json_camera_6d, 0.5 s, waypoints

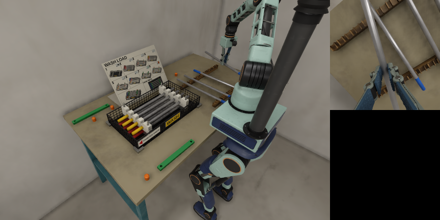R 430 -351 1315, 1 75 66, -90 29 -32, 16. Base. Camera 752, -1 -76 -65
{"arm": {"position": [0.430, -0.351, 1.315], "rotation": [0.432, 0.591, -0.681, -0.902, 0.294, -0.317], "gripper": 0.016}, "base": [0.000, 0.000, 0.000]}

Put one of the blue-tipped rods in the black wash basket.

{"arm": {"position": [0.263, -0.285, 1.229], "rotation": [0.075, 0.650, -0.756, -0.997, 0.059, -0.048], "gripper": 0.000}, "base": [0.000, 0.000, 0.000]}
